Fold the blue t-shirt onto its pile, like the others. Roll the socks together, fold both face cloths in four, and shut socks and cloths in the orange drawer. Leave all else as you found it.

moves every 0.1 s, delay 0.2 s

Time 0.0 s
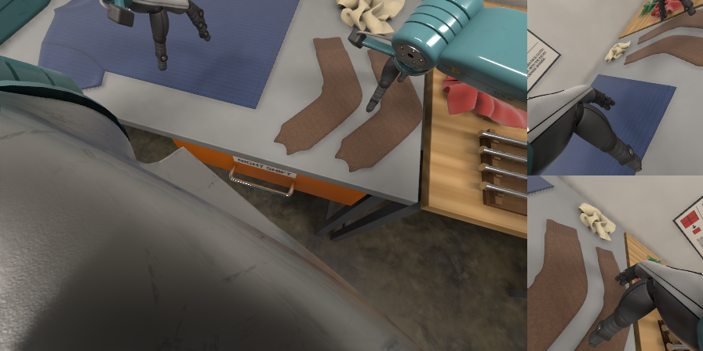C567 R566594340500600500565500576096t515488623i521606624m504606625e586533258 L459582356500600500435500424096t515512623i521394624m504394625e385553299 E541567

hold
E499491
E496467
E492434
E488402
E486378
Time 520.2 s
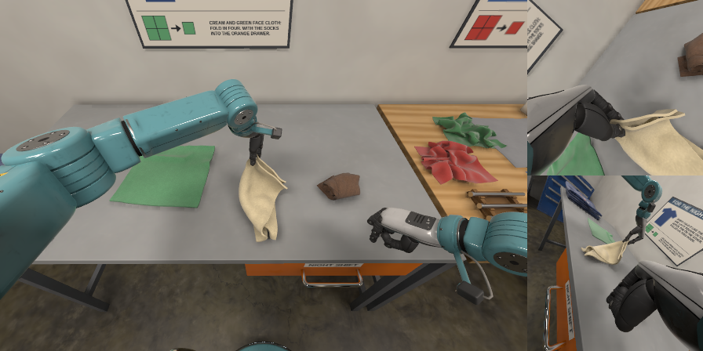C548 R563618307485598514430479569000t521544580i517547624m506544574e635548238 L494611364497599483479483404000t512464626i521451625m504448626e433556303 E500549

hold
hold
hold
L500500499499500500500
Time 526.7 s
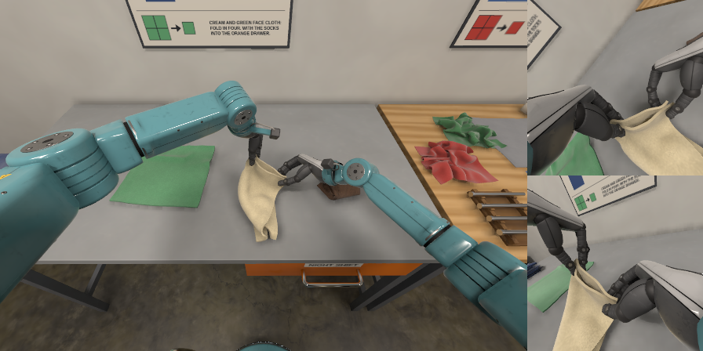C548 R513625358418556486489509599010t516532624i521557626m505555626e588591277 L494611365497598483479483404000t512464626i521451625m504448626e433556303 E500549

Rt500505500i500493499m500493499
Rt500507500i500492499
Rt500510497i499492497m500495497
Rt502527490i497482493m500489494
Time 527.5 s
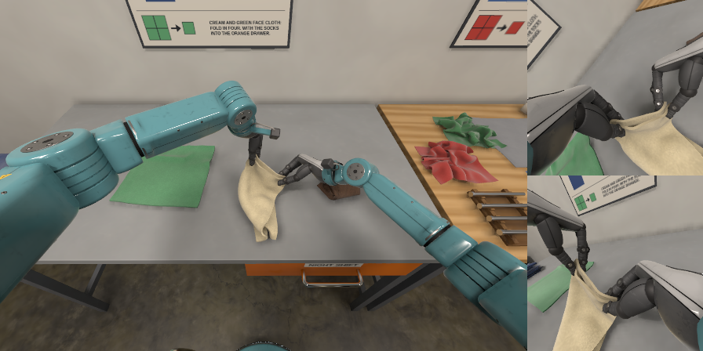C548 R513625358418556486489509599002t515533626i522548625m503551627e588591277 L494611365497598483479483404000t512464626i521451625m504448626e433556303 E500549

hold
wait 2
R500494499501500498500 L499497498501500500500
R501486498501499496500 L498493495502501500500e491494500
R502478497501499494500 L497489491502502500500
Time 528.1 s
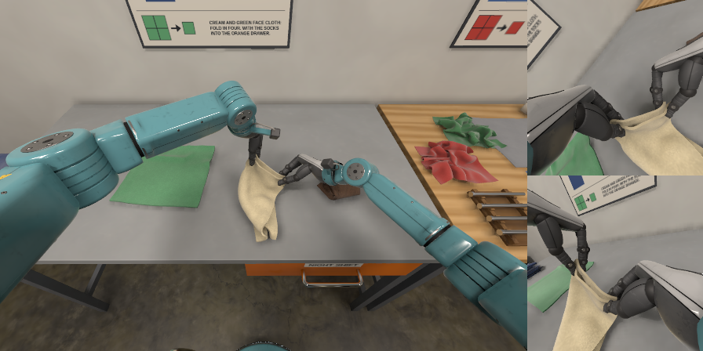C548 R513625358418556486489509599002t514534625i522549625m504551627e589590277 L494611365497599483479483404000t512464626i521451625m504448626e432556303 E500549

R502474495502498492500 L496487489503502499500
R501472493502498491500 L496487487503502499500
R500472493501498492500 L496485486503503499500
R501472493501498492500e511484508 L497484486503503499500
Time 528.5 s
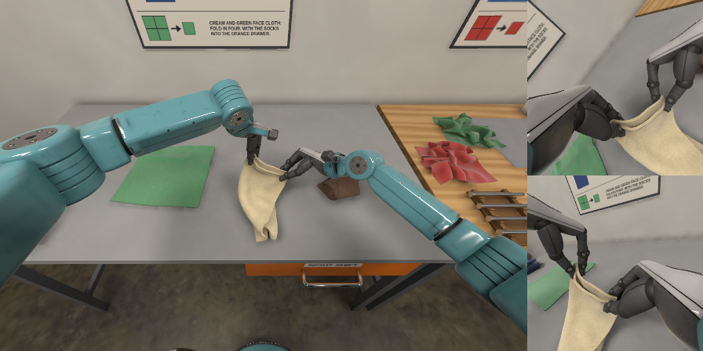C548 R514617357424563486488508599002t514534625i522549625m504551627e593587278 L492608362497599487477487404000t512464626i521451625m504448626e427555303 E500549

R501473491502498492500 L498484486503502499500
R500474490502498493500 L499484485502502500500
R499475489502499495500 L499483485502502500500
R500475488502499497500 L499482484502501500500
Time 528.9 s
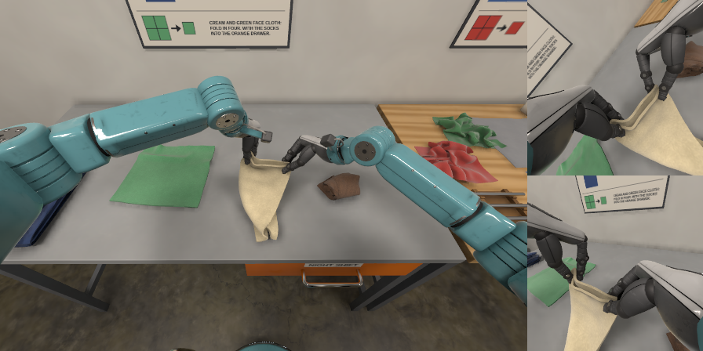C548 R515606353432572486487507599002t514534625i522549625m504551627e597581281 L491601356498600492474492404000t512464626i521451625m504448626e420553302 E500549

R500475487502499497500 L499482483502501499500
R500476485502499497500 L500481483
R500476484502500497500 L500481483501501500500
R500477483502500498500 L499480482502501500500e493488499
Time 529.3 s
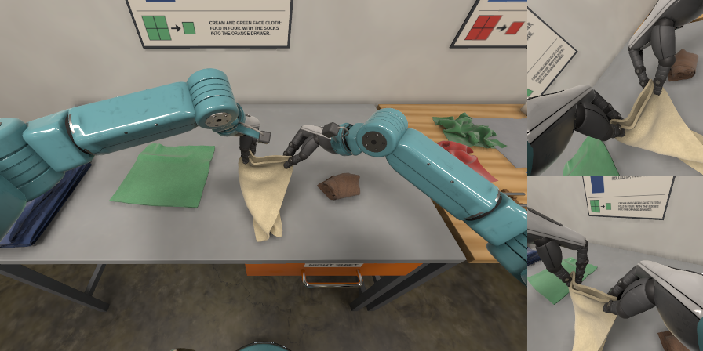C548 R515594348437577488486504599002t514534625i522549625m504551627e601576282 L491592348499600496471496404000t512464626i521451625m504448626e415550301 E500549

R500477483502499498500 L499480481
R500477483502499497500 L500480481501501500500
R500478483502500497500 L500481482501501500500
R501478482503500499500 L499480482502501499500
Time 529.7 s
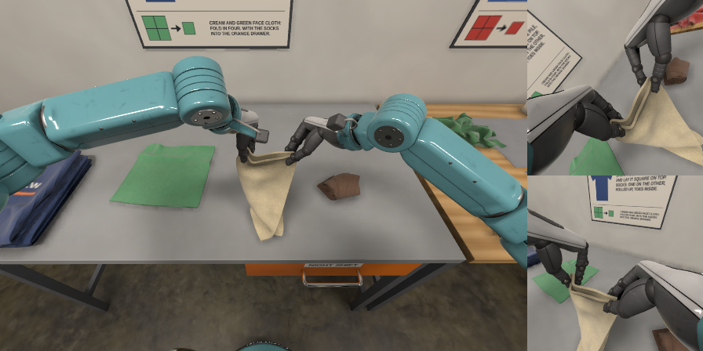C548 R515586341440579490486502599002t515534625i522549625m504551627e603574282 L491585342500600499471499404000t512464626i521451625m504448626e413547300 E500549

R501478482504499500500 L499480481503501499500
R500479481504499501500 L500479481503501499500
R500481482503500501500 L500480482503500499500
R500484485502500500500t506544477 L500484485502500499500
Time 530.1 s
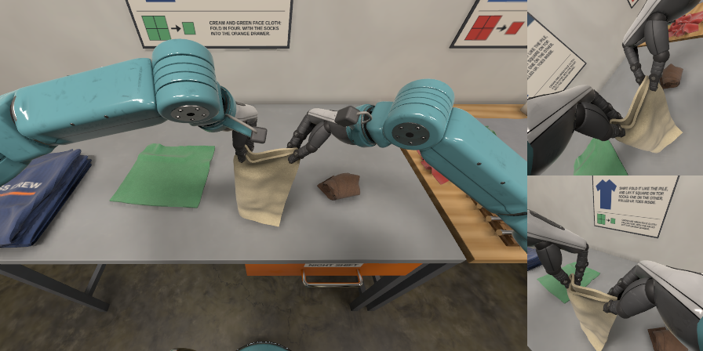C548 R515576334442581494486497599002t515534625i522549625m504551627e605571282 L491577334501600502469503405000t512464626i521451625m504448626e411543300 E500549

R500489490502500500500 L500489490502500500500
R500494495 L499494495
hold
hold
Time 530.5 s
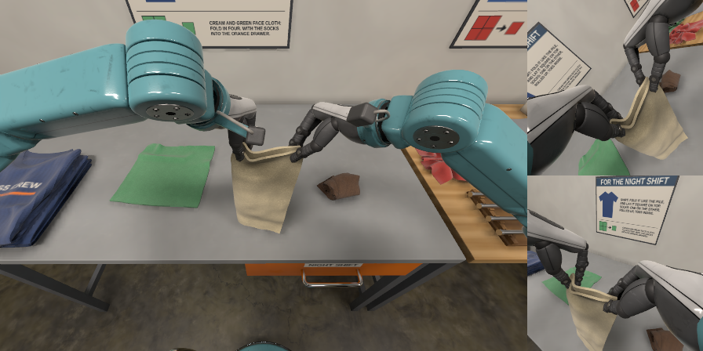C548 R515570328441581497486493599002t515534625i522550625m504552628e607569282 L491570328502600506470507405000t512464626i521451625m504448626e411540300 E500549

hold
hold
hold
hold
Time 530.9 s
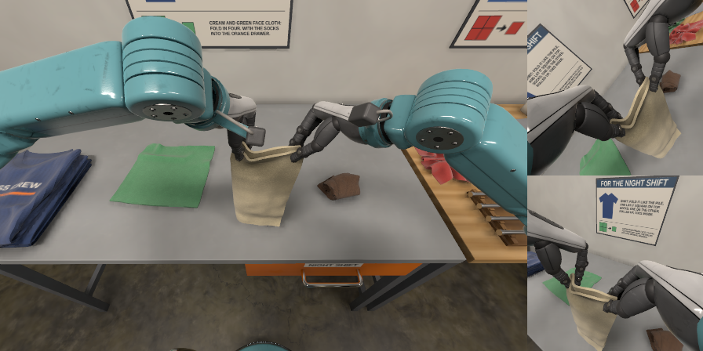C548 R515569327441581497486493599002t515534625i522550625m504552628e607569282 L491569327502600507470507405000t512464626i521451625m504448626e411540300 E500549

hold
hold
hold
hold
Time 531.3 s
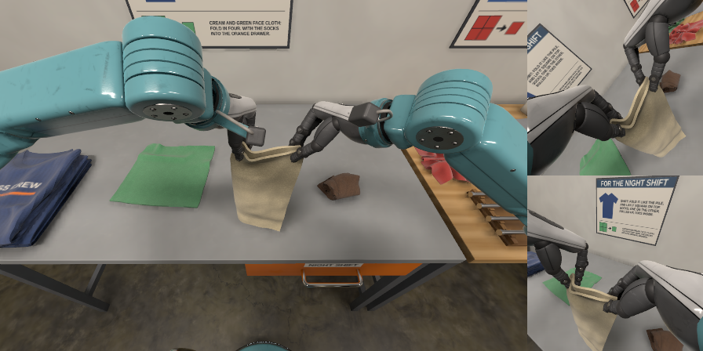C548 R515569327441581497486493599002t515534625i522550625m504552628e607569282 L491569327502600507470507405000t512464626i521451625m504448626e411540300 E500549

hold
hold
hold
hold
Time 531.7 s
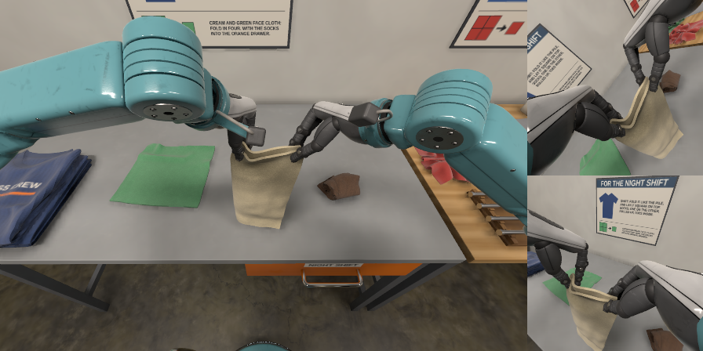C548 R515569327441581497486493599002t515534625i522550625m504552628e607569282 L491569327502600507470507405000t512464626i521451625m504448626e411540300 E500549

hold
hold
hold
hold
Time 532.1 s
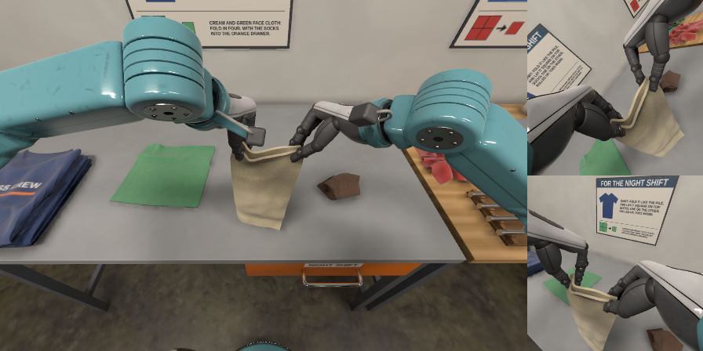C548 R515569327441581497486493599002t515534625i522550625m504552628e607569282 L491569327502600507470507405000t512464626i521451625m504448626e411540300 E500549

hold
hold
hold
hold
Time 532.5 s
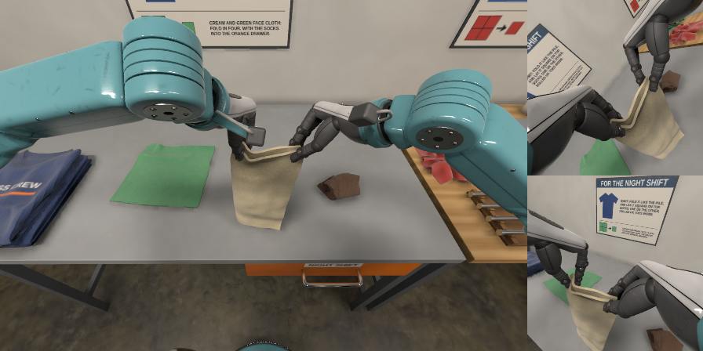C548 R515569327441581497486493599002t515534625i522550625m504552628e607569282 L491569327502600507470507405000t512464626i521451625m504448626e411540300 E500549

hold
hold
hold
hold
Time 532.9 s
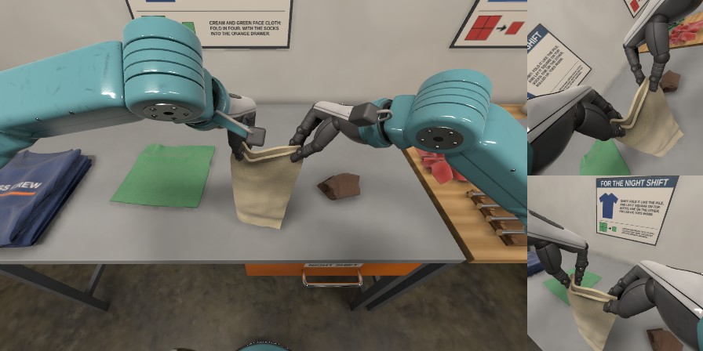C548 R515569327441581497486493599002t515534625i522550625m504552628e607569282 L491569327502600507470507405000t512464626i521451625m504448626e411540300 E500549

hold
hold
hold
hold
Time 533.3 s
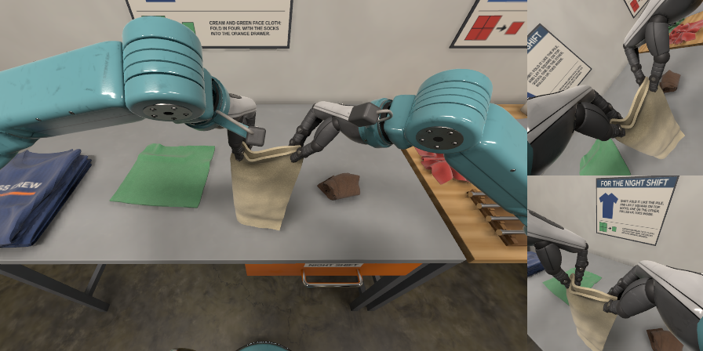C548 R515569327441581497486493599002t515534625i522550625m504552628e607569282 L491569327502600507470507405000t512464626i521451625m504448626e411540300 E500549

hold
R500502503 L500502504
R500505507499500500500 L500505507499500500500
R500507512 L500508511
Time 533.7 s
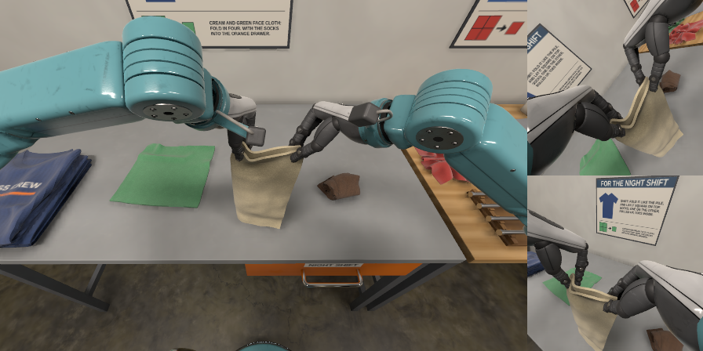C548 R515569328441581497486493599002t515534625i522550625m504552628e607569282 L491569328502600507470507405000t512464626i521451625m504448626e411540300 E500549

R501508514499500500500 L500508514499500500500
R501508515499500500500 L500508516499500501500
R500508516499500500500 L500508517
R500507517498500500500 L500508517498500500500e500500500
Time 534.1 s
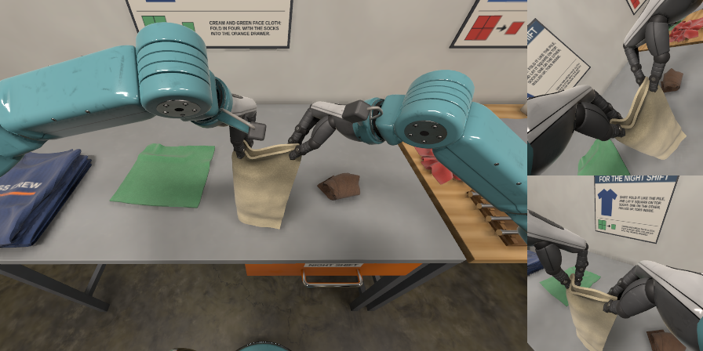C548 R515573333441581496486495599002t515534625i522550625m504552628e605570282 L491573333501600505470505405000t512464626i521451625m504448626e411542300 E500549

R500507517498500500500 L500507517498500500500
R500506517498500499500 L500506517498500501500
R501507517 L500507516
R501507517499500500500 L500507516499501500500
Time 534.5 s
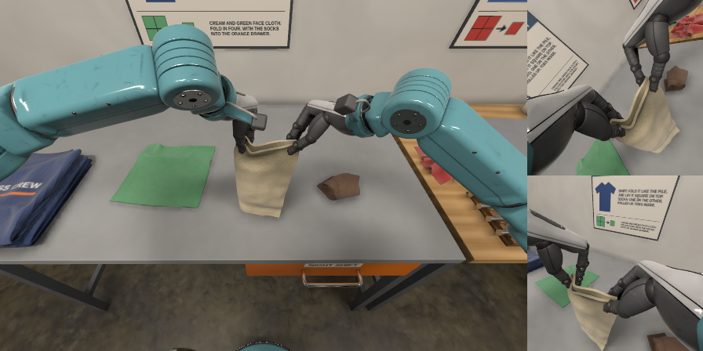C548 R515576341442581493486498599002t515534625i522550625m504551627e603570284 L491576341500600502470502405000t512464626i521451625m504448626e413542301 E500549

R500508516498500500500 L500508516498501500500
R500508515498500500500 L500508516498500501500
R500509515498500500500 L500509515498500501500
R501510515498500500500 L500510514
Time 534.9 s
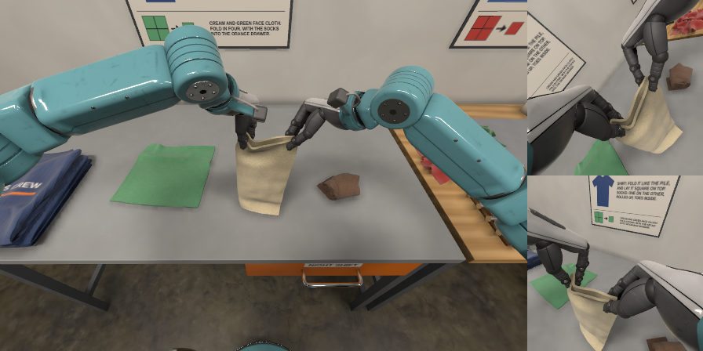C548 R515579347442581491485501599002t515534625i522549625m504551627e600570286 L491579347500600499469499405000t512464626i521451625m504448626e415544301 E500549

R500511514498500500500 L500511514499500500500
R500512514 L499512514498500501500
R501512514498500499500 L500513514498500501500
R501512513 L500513513498500501500
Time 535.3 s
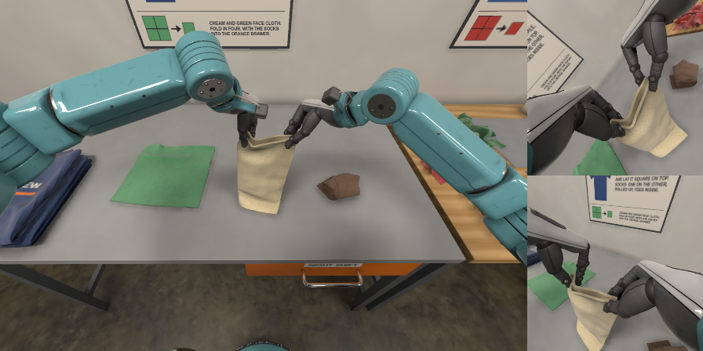C548 R515584353442581488485504599002t515534625i522549625m504551627e597571288 L491584353499600496469496405000t512464626i521451625m504448626e418546302 E500549

R500512513498501500500 L500513513498500501500
R500513512498501500500e495499504 L500513513
R500513512 L499513512499500500500
R501512513499500500500 L500513512499500500500
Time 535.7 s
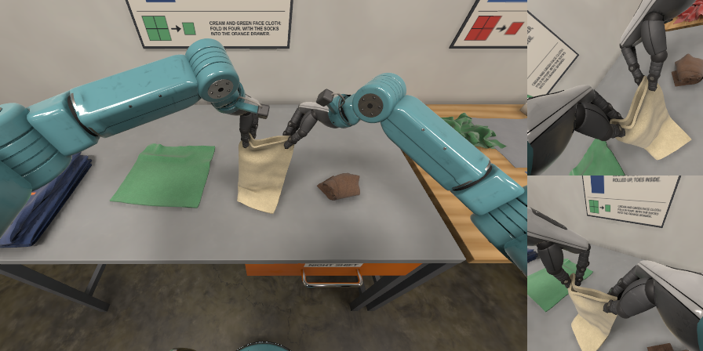C548 R515589358442580486486507599002t514534625i522549625m504551627e594571289 L491589358498600493469493405000t512464626i521451625m504448626e420547303 E500549

R501513512 L500513512
R500513511499500500500 L500513512499500501500
R500514511499500499500 L500514511
R501514511 L500514511499500500500
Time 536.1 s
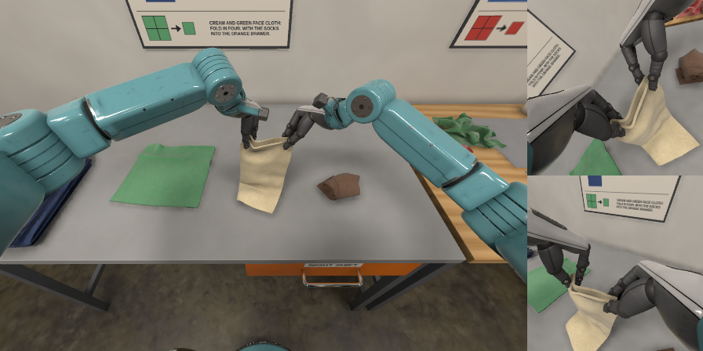C548 R515594363442580485485509599002t514534625i522549625m504551627e591571291 L491594363498600492470491405000t512464626i521451625m504448626e423549303 E500549

R500514510499500500500 L499514510t509454476
R500512508 L499511508
R500508506 L499508506
L500504503
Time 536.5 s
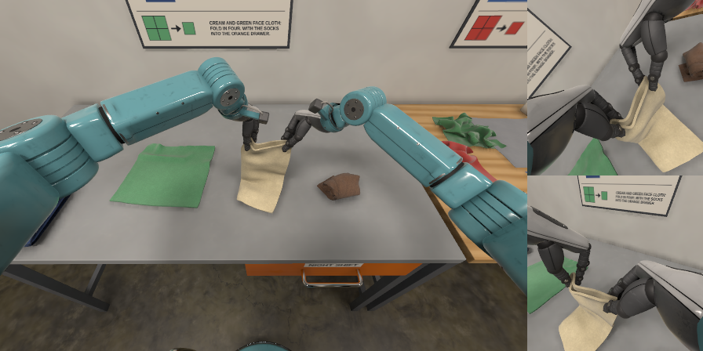C548 R515601368443580483485511598002t514534625i522549625m504551627e587572293 L491601368497599490470490405000t512464626i521451625m504448626e428552303 E500549

R501501501
hold
hold
hold
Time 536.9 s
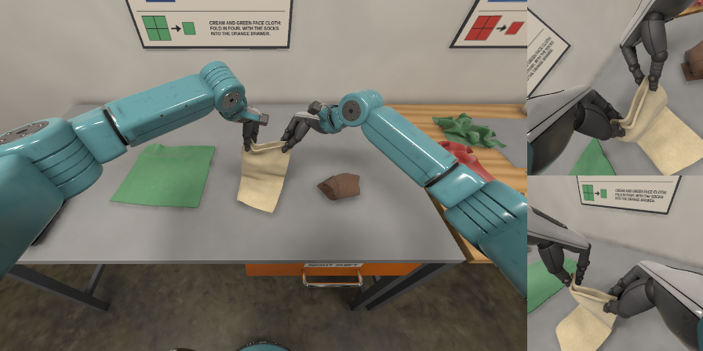C548 R515602369443580483485510598002t514534626i522549625m504551627e586572293 L491602369497599490470490405000t512464626i521451625m504448626e428553303 E500549

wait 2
R500503503501502500500 L500504504500502500500
R500507505502503500500 L499508509501503500500
R500511506503504500500 L499511513503504499500
R500512506504505500500 L499512514504505498500
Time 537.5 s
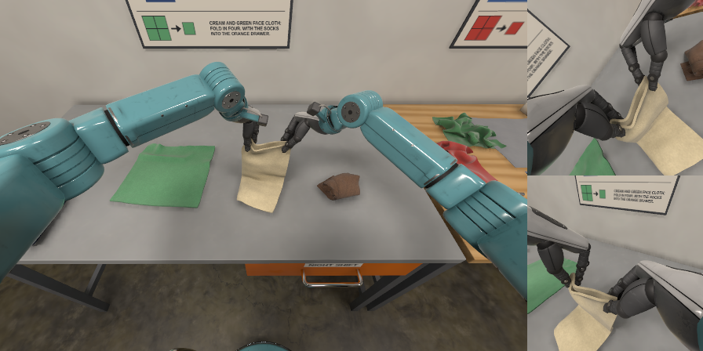C548 R515603370442581486488509599002t514534625i522549625m504551627e586573292 L491603370497600491468490406000t512464626i521451625m504448626e429553304 E500549

R500512504504506500500 L500512511505506498500e500504499
R499511501505506500500 L500511508505506499500
R499510499506506500500 L499509504505506498500
R499508497507506500500 L499508500505506497500
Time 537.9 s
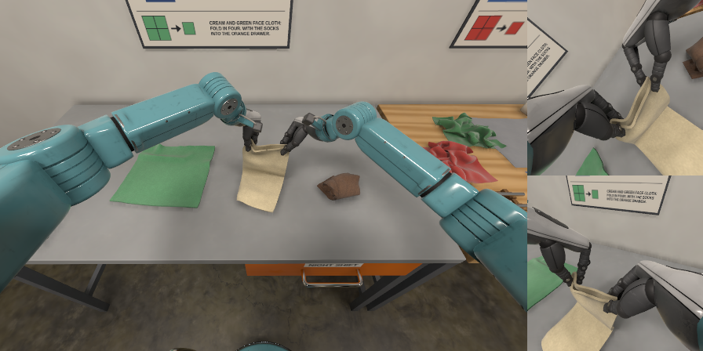C548 R515608372442581495496503600002t514534625i522549625m504552628e585577290 L491608375499600498460497408000t512464626i521451625m504448626e430555303 E500549

R498506492507505500500 L497506495507506496500
R496505486508504500500 L496506490508505496500
R495505482509504500500 L495505486508504496500
R494504480509505500500 L494505484508504496500
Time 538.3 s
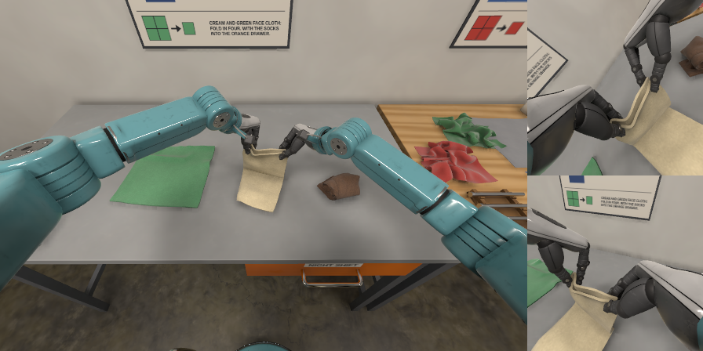C548 R514611369442581508503492600002t514534625i522550625m504552628e588583285 L490611374504600507453508412000t512464626i521450625m504448626e423559300 E500549

R494505480509505500500 L494505485507505495500
R494506482509504499500e501518480 L494506486507504495500
R495507483509503499500 L495507486507503495500
R496508484509502499500 L496508486507503495500
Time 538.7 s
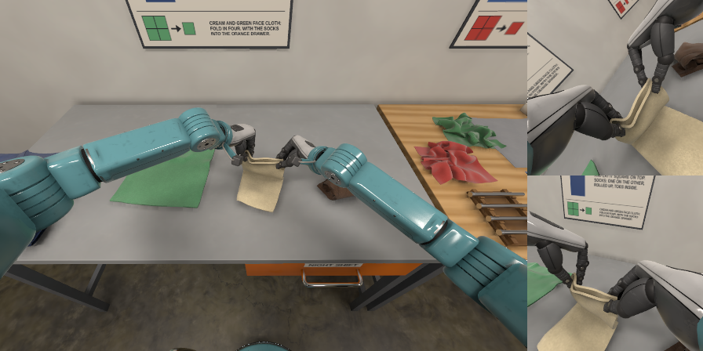C548 R511613362444579523510479597002t514535625i522550626m504552628e588591276 L488613368511598518449521417000t512464626i521450625m504448627e413565295 E500549

R495509485509502499500 L495509487507503495500
R495509486509502499500 L495511488508502495500
R495510486509502499500 L495511488508502495500
R496512487509502499500 L496512488507502496500
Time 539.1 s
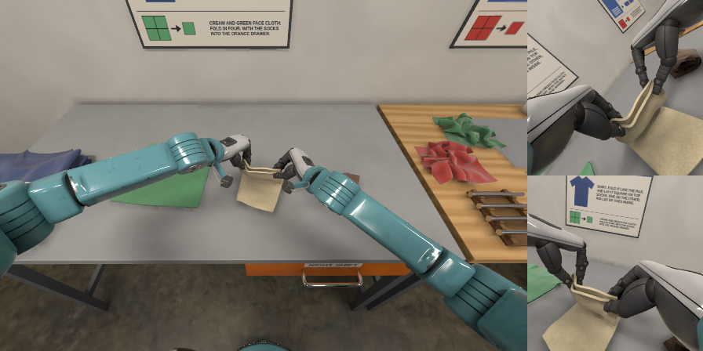C548 R510616356445577533512468594002t514535625i522550626m504552628e587596270 L487616364518595527448532421000t512463626i521450626m504448627e407569290 E500549

R496512487508502499500 L496512489506502496500
R496513488507501499500 L496513489505502496500
R496513489507501499500 L496514490505501496500
R497513490506501499500 L496513491505501496500
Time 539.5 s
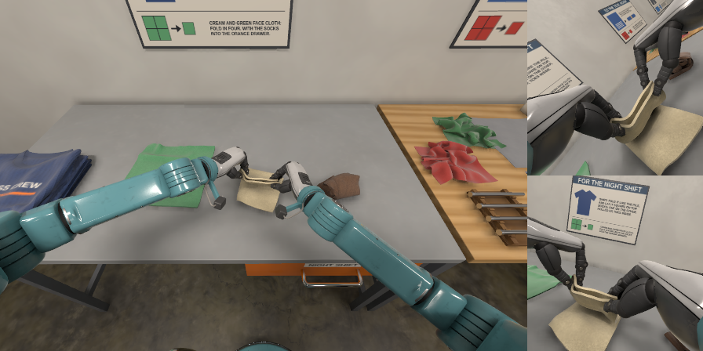C548 R508622351448573545514456589001t514535625i522550626m504552628e583605258 L485621358526590536448544427000t512463626i521450626m504448627e402579281 E500549

R498511492505501499500 L497511492505501497500
R498508494504501500500e495505490 L498508495
R499504497502500500500e498502495 L500505498501500499500
Re500501498
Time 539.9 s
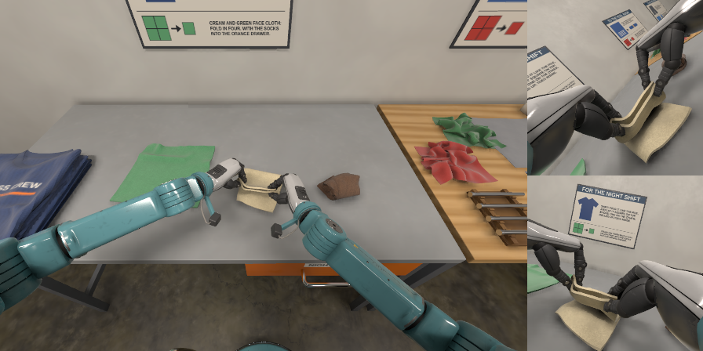C548 R507626347449570551515449585001t514535625i522550626m504553628e579608251 L484626355530586541449551430000t512463626i522450626m504448627e401585274 E500549

hold
L500500499501500500500
hold
L500500500
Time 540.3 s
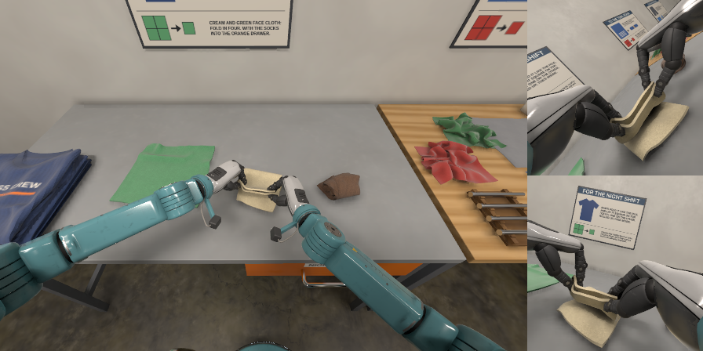C548 R507626347449570551514449585001t514535625i522550626m504553628e579608250 L484626355530586541450551430000t512463626i522450626m504448627e401586274 E500549

hold
hold
R500502499501500500500 L500502499
R500505499502500500500 L500504498501500499500
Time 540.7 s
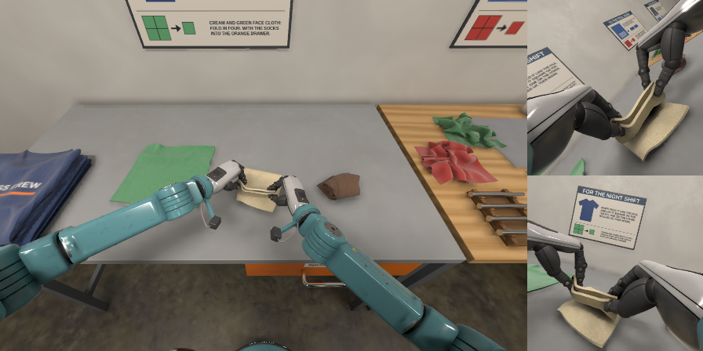C548 R507626347449570551514449585001t514535625i522550626m504553628e579608250 L484626355530586542450552431000t512463626i522450626m504448627e401586273 E500549

R500507498504499500500 L499506498503500498500
R499509497504499499500 L499508498504500498500
R499509496504499499500 L499509497504500498500
R499510496504499500500 L499509497503500497500
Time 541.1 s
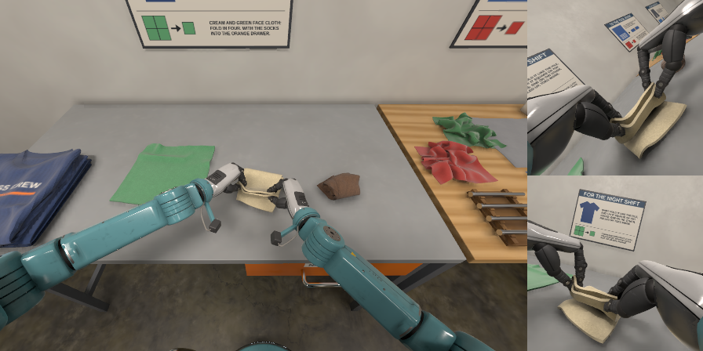C548 R506629346449568553513445583001t515535625i522550626m504553628e577610247 L484628354532584545451555432000t512463626i522450626m504448627e402590270 E500549

R500509496505499500500 L499509497503500497500
R500510496504499499500 L499509497504500498500
R500508497503499499500 L498508498503500498500
R499505499 L499505498
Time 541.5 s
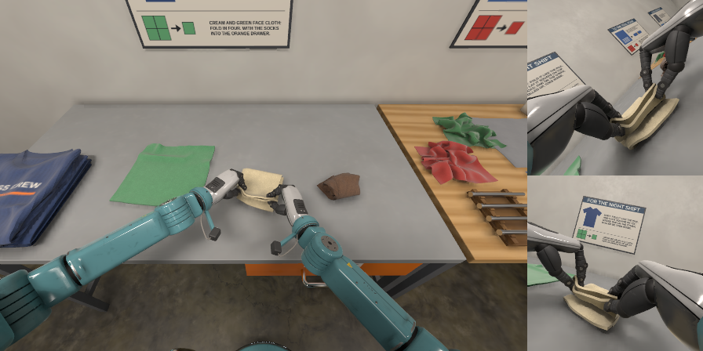C548 R506633345449565556511440579001t515535625i522550626m504553628e572612241 L483632353535580549453560435000t512463626i522450626m504448627e405595264 E500549

R500503499501500500500 L499503499501500500500
R500501500501500500500 L500501500501500500500
hold
hold
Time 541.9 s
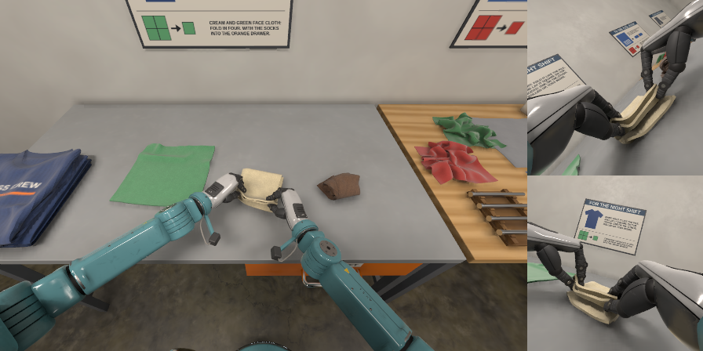C548 R506634344448564557511439578001t515535625i522550626m504553628e569612239 L483633353536579550454562436000t512463625i522450626m504448627e406597262 E500549

hold
Rt506542478 Lt508456476i496527485
Rt504530486i498483491m501489492 Lt506468485i498517492m500509494
R500499500t501506496i499504499m500508499 Lt504494496i499496499m500492498
Rt501488500i500518501m501516498 L500499500t503513499i500482501m500484499
Rt501485500i501520500m501515499 Lt504516499i501480499m501485498
Rt501484501i501518499m501513498 Lt503518500i500481499m501487500
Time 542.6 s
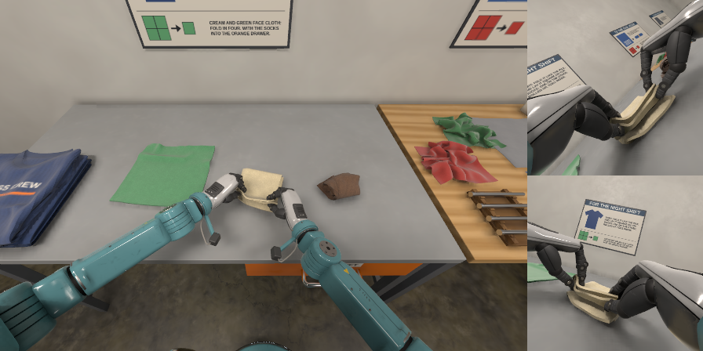C548 R506634344448564557511439578003t514536624i520553626m503555627e569612239 L483633353536579550454562436002t511463625i520448626m503445626e406597262 E500549

Rt500493500i500507499m500506499 Lt501508500i500492499m500494500
Rt500499500i500501500m500502500 Lt500501500i500499500m500498500
Ri500498500
R500499500m500499500
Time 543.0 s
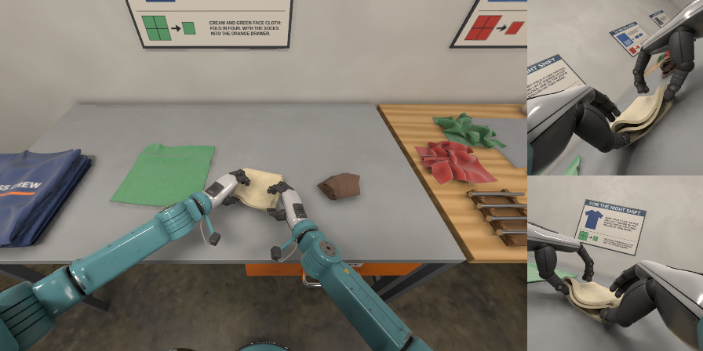C548 R506634344448564557511438578036t515522624i521573626m504572625e569612239 L483633353536579550454562436036t515479624i521427625m504428625e406597262 E500549

R500498499 L500499500
R501498498 L499498499
R501498496 L498497497
R501497495 L497497495
R501497493 L496497494
